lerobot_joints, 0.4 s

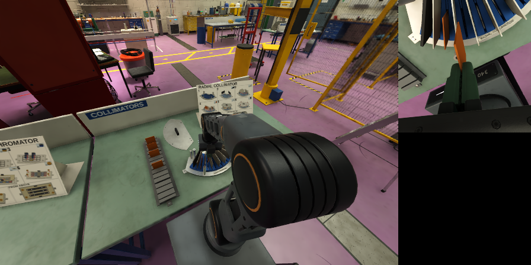R joints 16 -11 136 0 55 6, 324 -77 171, 0 0 -100, -39 -92 0, 1. Torso joints 494. Base. Camera 12 130 675, 63 -32 -71, -45 -89 0
{"j1.pos": 16.4, "j2.pos": -10.5, "j3.pos": 135.6, "j4.pos": 0.2, "j5.pos": 54.8, "j6.pos": 6.5, "grip.pos": 1, "t1.pos": 494.0, "forward.pos": 0.0, "left.pos": 0.0, "turn_left.pos": 0.0}

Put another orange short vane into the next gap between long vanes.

{"j1.pos": 17.0, "j2.pos": -3.1, "j3.pos": 140.4, "j4.pos": -0.4, "j5.pos": 42.3, "j6.pos": 5.9, "grip.pos": 0, "t1.pos": 494.0, "forward.pos": -0.1, "left.pos": 0.0, "turn_left.pos": 0.0}
